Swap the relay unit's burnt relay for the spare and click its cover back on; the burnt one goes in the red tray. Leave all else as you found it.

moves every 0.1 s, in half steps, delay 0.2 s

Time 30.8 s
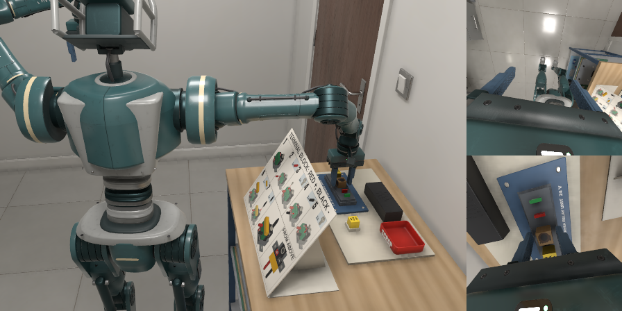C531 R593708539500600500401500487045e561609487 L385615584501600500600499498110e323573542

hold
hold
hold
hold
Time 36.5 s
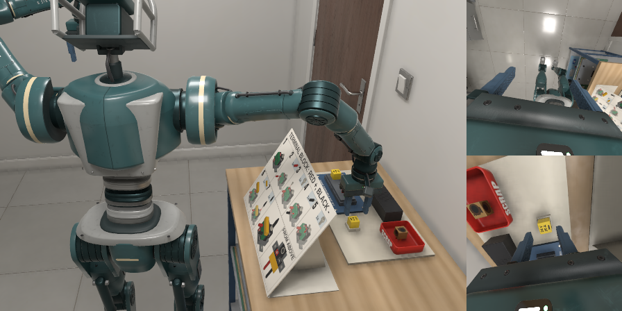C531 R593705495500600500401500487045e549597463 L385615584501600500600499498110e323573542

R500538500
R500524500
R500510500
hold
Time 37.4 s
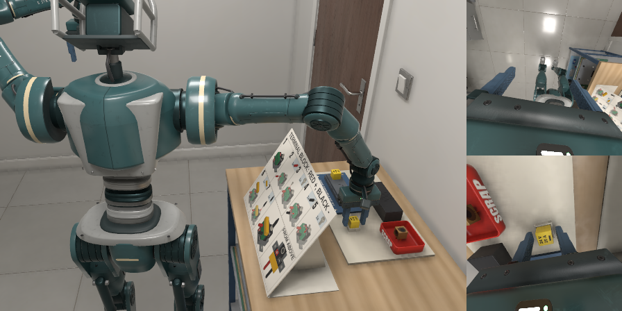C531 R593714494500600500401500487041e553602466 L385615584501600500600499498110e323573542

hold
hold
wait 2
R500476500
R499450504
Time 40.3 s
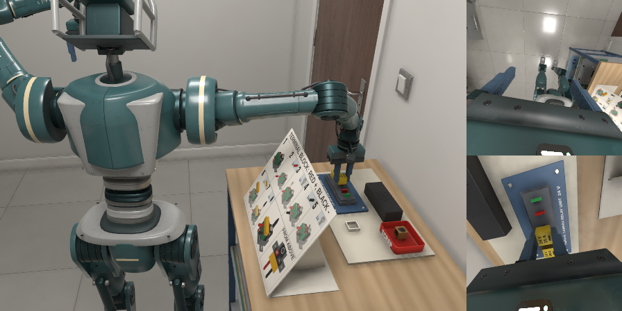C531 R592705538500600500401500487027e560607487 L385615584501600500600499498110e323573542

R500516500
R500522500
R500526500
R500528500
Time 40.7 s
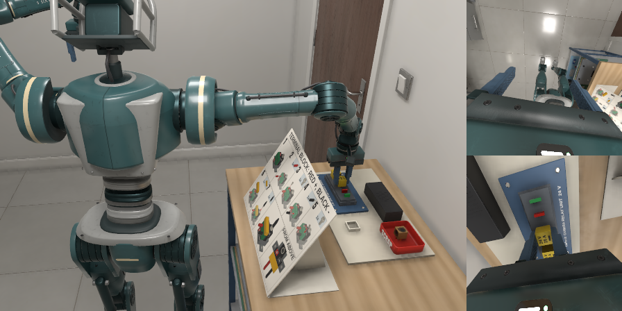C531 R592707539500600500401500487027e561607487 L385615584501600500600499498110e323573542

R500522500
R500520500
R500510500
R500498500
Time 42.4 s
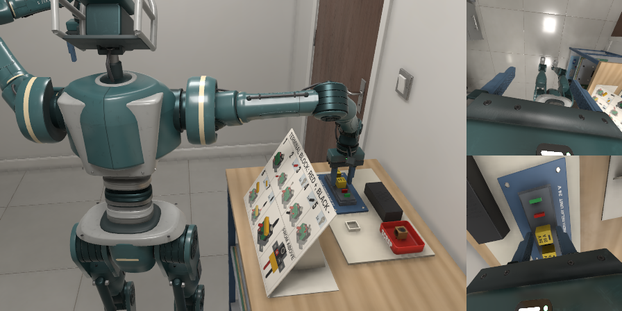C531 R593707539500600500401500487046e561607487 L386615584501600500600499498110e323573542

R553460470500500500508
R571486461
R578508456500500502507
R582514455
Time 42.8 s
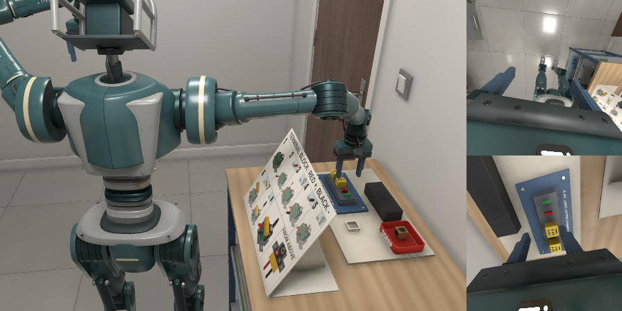C531 R598698535500600501401501487062e559605483 L385615584501600500600499498110e323573542

R578512456498500500505
R569510463
R553508470500500498500
R536506481
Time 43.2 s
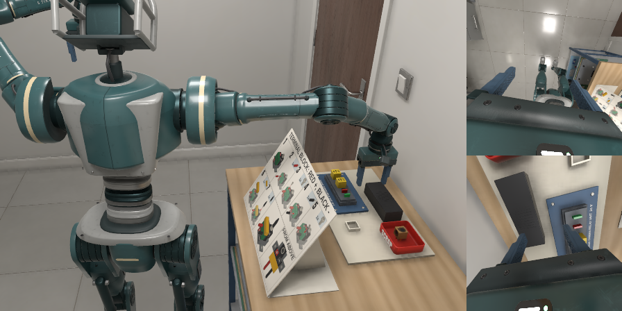C531 R617700525499600500401499487074e562612489 L386615584501600500600499498110e323573542

R518502489
R507500495
R500500498498500500503
hold
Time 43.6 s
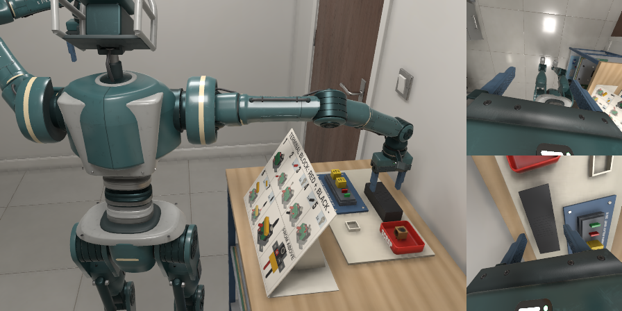C531 R623701521500600500401500487074e562614491 L386615584501600500600499498110e323573542

hold
hold
hold
hold
R502512500500500500497
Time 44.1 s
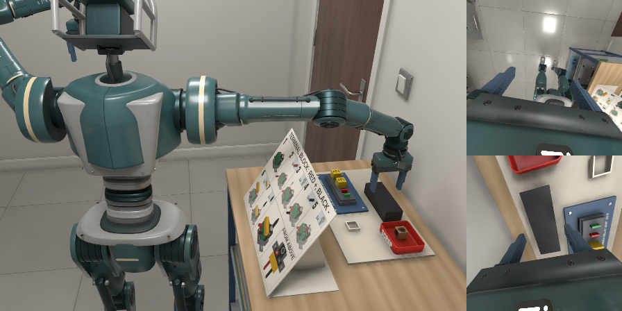C531 R623701521500600500401500487077e562614492 L385615584501600500600499498110e323573542

R502526500
R502542500
R502550500
R500550500
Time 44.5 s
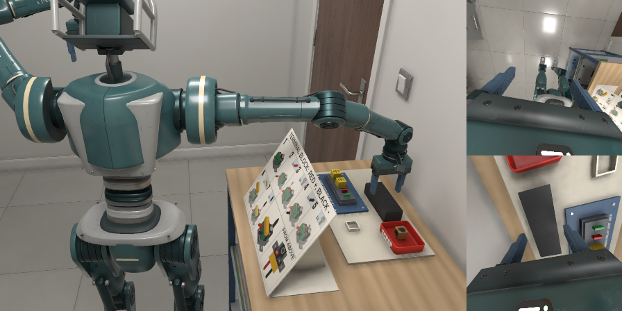C531 R624704521500600500401500487074e562616493 L385615584501600500600499498110e323573542

R500544500
R500532500
R500520500
R500508498
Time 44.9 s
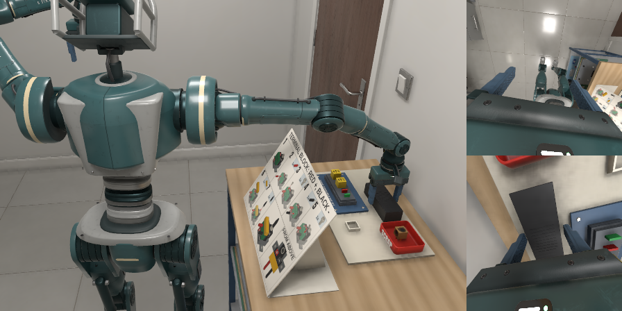C531 R624715521500600500401500487074e563622500 L386615584501600500600499498110e323573542

hold
hold
R500500500500500500460
R500500502500500500460
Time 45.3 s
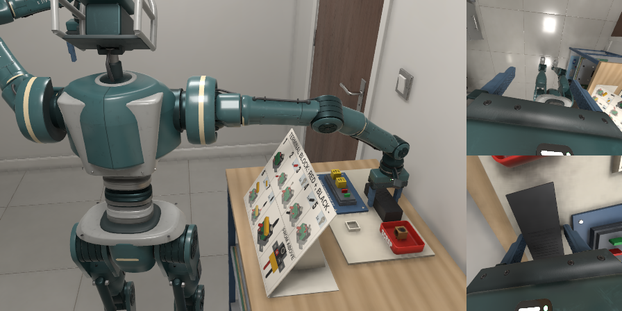C531 R624716521500600500401500487074e563623500 L385615584501600500600499498110e323573542

R500500500500500500460
R500500500502500500460
R500500500500500500490
R500500500500500500490
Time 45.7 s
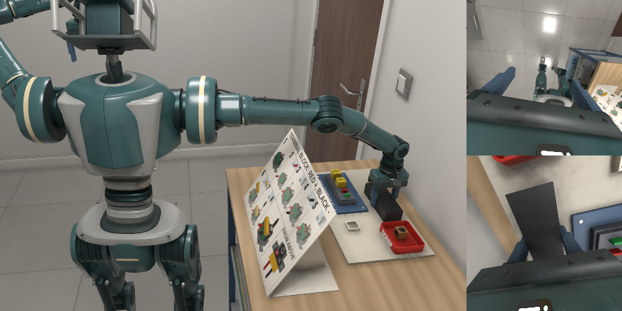C531 R624716521500600500401500487057e563622500 L385615584501600500600499498110e323573542

R500500502500500500490
hold
R500500500
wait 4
R500474500
R500446502
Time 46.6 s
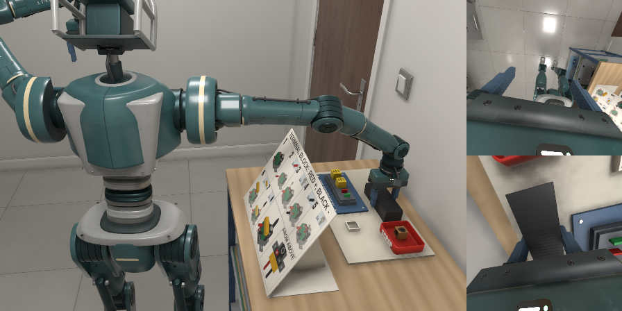C531 R624716521500600500401500487057e563622500 L385615584501600500600499498110e323573542

R493418503502500500500
R482408509
R454426526e489452443
R424458542e487460451
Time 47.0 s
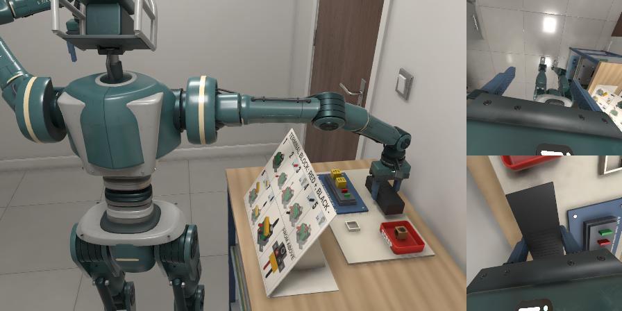C531 R623706522500600500401500487057e563616494 L386615584501600500600499498110e323573542

R408482551e487466463
R404492550e490472478
R409502549e494482489
R420514543
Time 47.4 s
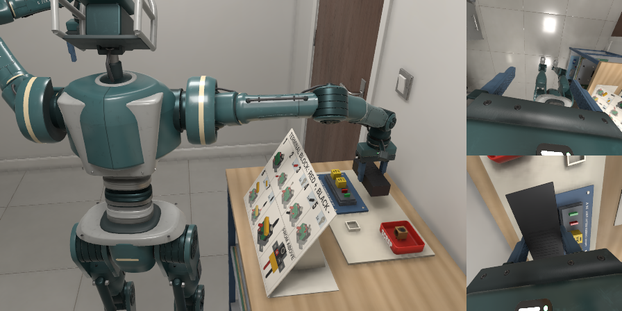C531 R607695530500600500401500487057e559606483 L385615584501600500600499498110e323573542

R447534528
R473552515
R491550504
R500538502
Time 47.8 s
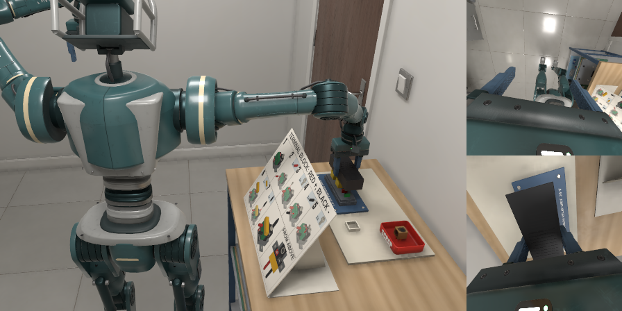C531 R594699538500600500401500487057e559605483 L385615584501600500600499498110e323573542

R500518500
hold
hold
hold
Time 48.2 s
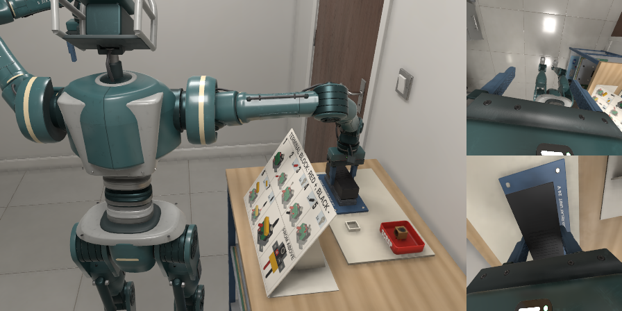C531 R592707538500600500401500487057e561608486 L386615584501600500600499498110e323573542

R502506502
R502514502
R500516500
R500516500
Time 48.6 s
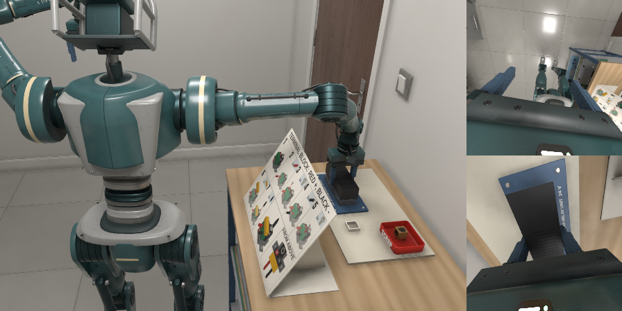C531 R593708539500600500401500487057e561608487 L385615584501600500600499498110e323573542

R500516500
R500518500
R500524500
R500528500
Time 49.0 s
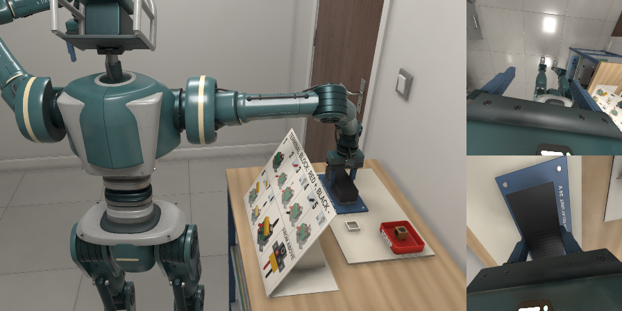C531 R593710539500600500401500487057e561609488 L385615584501600500600499498110e323573542

R500528500
R500526500
R500512500
R500500500
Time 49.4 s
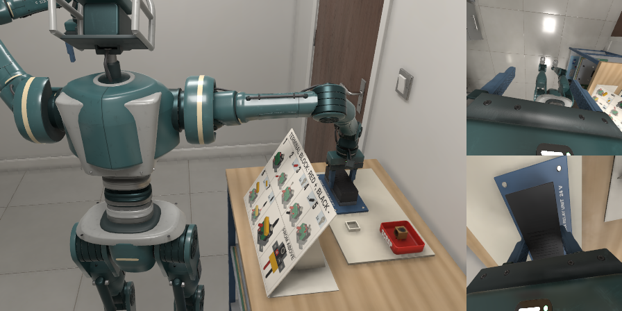C531 R592710539500600501401500487057e561610489 L385615583501600501600499498110e323573542

R500496500
hold
hold
hold
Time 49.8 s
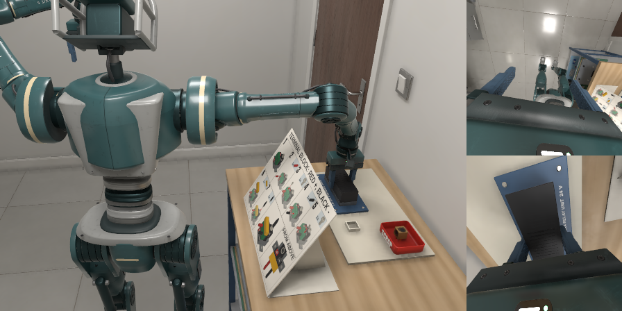C531 R592710539500600501401500487057e561609488 L386615584501600500600499498110e323573542

hold
R500500500500500500500
hold
hold
hold
R500500500500500500517
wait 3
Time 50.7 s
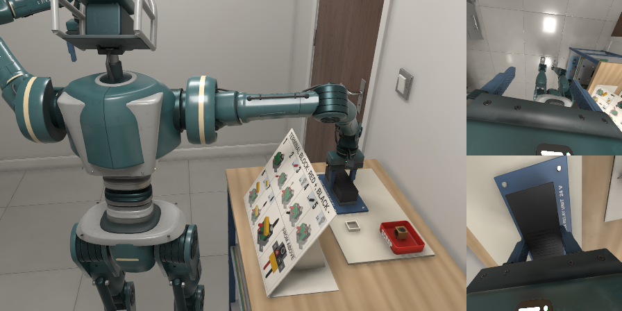C531 R592710539500600501401500487057e561609488 L386615584501600500600499498110e323573542

hold
hold
R500492500500500500503
R500472500498500500500
R500448500498500500506
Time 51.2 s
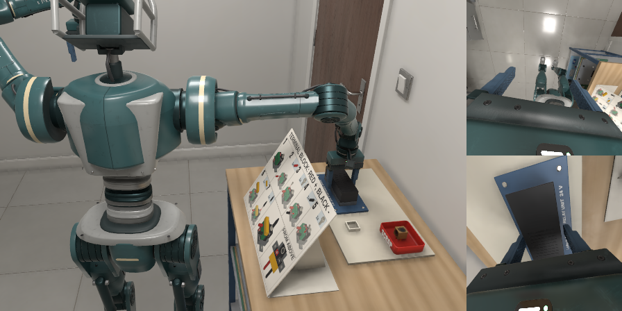C531 R592710539500600501401500487074e561609488 L385615584501600500600499498110e323573542

R500424500
R500412498
R500416498
R500432500
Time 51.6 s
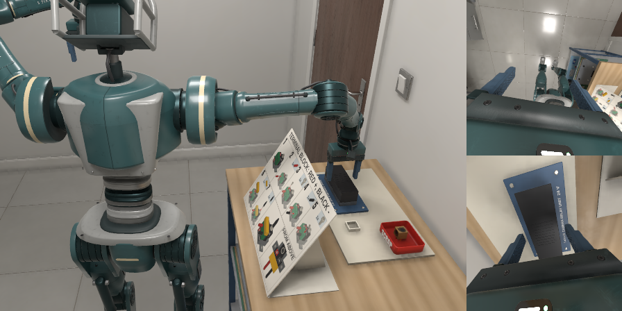C531 R593700539500600500401500487080e560605484 L386615584501600500600499498110e323573542

R500454500
R500474500
R500490500
hold
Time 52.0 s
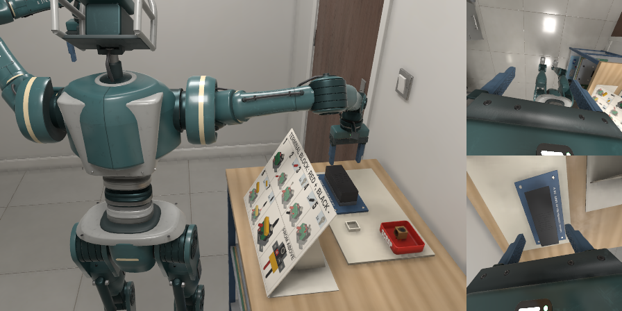C531 R593685538501600500401501487080e557600480 L385615584501600500600499498110e323573542

hold
hold
hold
hold
